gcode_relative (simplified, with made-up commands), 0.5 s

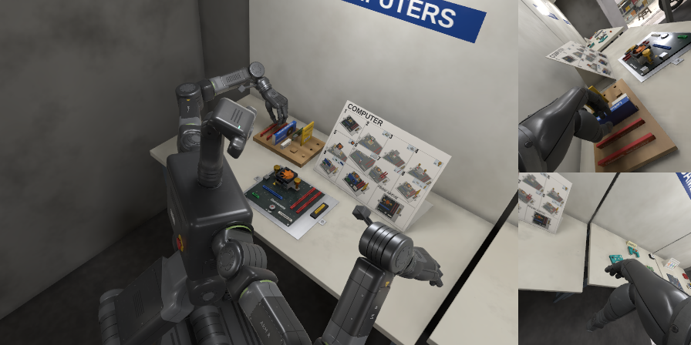R 340 -443 335, 0 0 -100, 100 0 0, 96, tips 15 -12 123, 21 106 124, 4 106 125, -13 107 122, -28 104 102. L 456 479 91, 10 -22 -97, -40 88 -24, 11, tips 15 -35 124, 24 -61 125, 6 -61 125, -10 -40 65, -21 -39 59. Base. Camera -128 -767 1110, 27 67 -69, 93 -37 1

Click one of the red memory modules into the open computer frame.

T1 G91 G1 X0.3 Y0.4 Z0.1
T2 G91 G1 X4.1 Y9.1 Z-14.3 A-0.2 B-0.2 C1.3 S15.6
